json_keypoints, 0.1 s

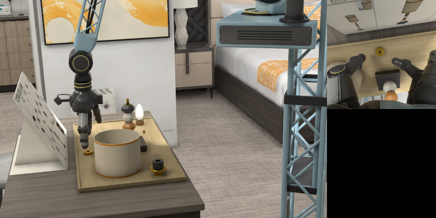R 640 264 78, 3 -5 -100, 33 -94 6, 71, tips 0 -57 176, 30 124 157, 0 38 166, -30 124 157. Camera -217 1822 683, 33 -90 -28, -94 -33 -3
{"arm": {"points": [637.4, 270.2, 198.2, 625.2, 307.0, 75.9, 655.6, 221.5, 80.9], "thumb": [0.0, -56.6, 176.0], "index": [30.3, 124.3, 157.2], "middle": [0.0, 37.6, 166.5], "ring": [-30.3, 124.3, 157.3]}}

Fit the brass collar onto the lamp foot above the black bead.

{"arm": {"points": [638.7, 270.4, 185.8, 626.1, 301.5, 63.8, 653.2, 226.7, 68.0], "thumb": [0.0, -47.1, 173.0], "index": [30.3, 124.6, 156.9], "middle": [0.0, 34.2, 160.5], "ring": [-30.3, 124.8, 157.3]}}
